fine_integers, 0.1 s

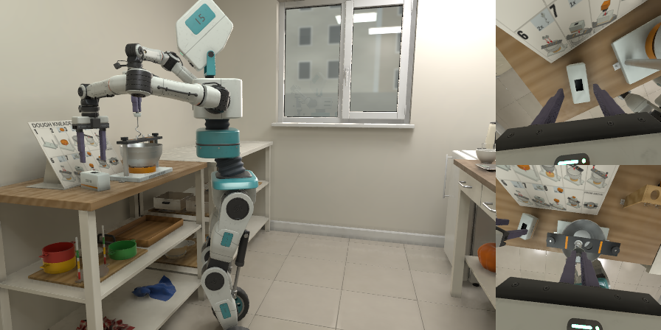R 402 -55 1173, 0 0 -100, -42 -91 0, 13. L 539 190 983, 0 0 -100, -71 -70 0, 74. Base. Camera 109 1724 1189, -12 -98 -16, -99 12 0
40187,-5499,117289,30659,-6673,19,1260,53869,19043,98344,28980,-12121,34,7379,0,0,0

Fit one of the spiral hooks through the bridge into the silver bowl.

40187,-5501,114789,30676,-6693,19,0,53878,19036,98341,28981,-12123,31,7379,2,0,0
